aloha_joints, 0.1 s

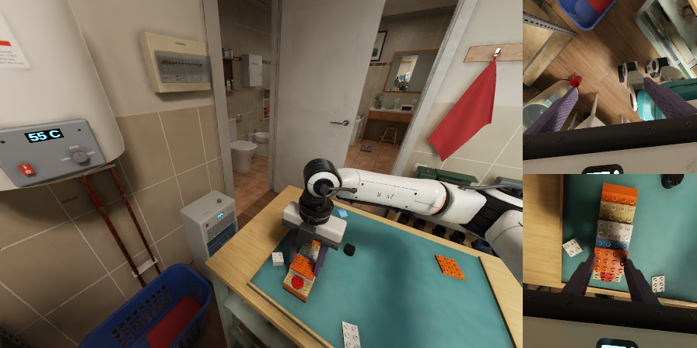R joints 79 57 -76 120 -93 97 116, 390 -235 75, 0 0 -100, -81 -59 0, 56. L joints 12 121 34 125 -37 103 -132, 232 293 324, 0 0 -100, 0 -100 0, 128. Torso joints 363. Base. Head -20 29. Camera 155 -30 500, 83 -29 -48, -34 -94 0
[0.207, 2.118, 0.591, 2.181, -0.638, 1.803, -2.298, 1.00, 1.376, 0.987, -1.322, 2.089, -1.621, 1.700, 2.027, 0.44, 0.363, 0.000, 0.000, 0.000, -0.342, 0.499]

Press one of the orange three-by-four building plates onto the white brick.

[0.199, 2.124, 0.593, 2.177, -0.639, 1.798, -2.301, 1.00, 1.353, 0.987, -1.335, 2.082, -1.646, 1.679, 2.018, 0.34, 0.363, 0.000, 0.000, 0.000, -0.340, 0.499]
